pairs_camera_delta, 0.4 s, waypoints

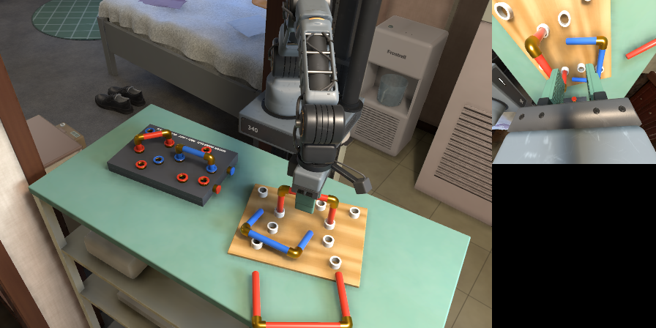R 129 70 876, -2 75 66, -42 60 -69, 38. Base. Camera 1623, 3 -75 -66

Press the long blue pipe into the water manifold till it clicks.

position x=-67 y=+72 z=+6 rotation rx=+12.9 ry=+8.0 rz=-1.3 | base forward=+0 left=+0 turn_left=+0.0
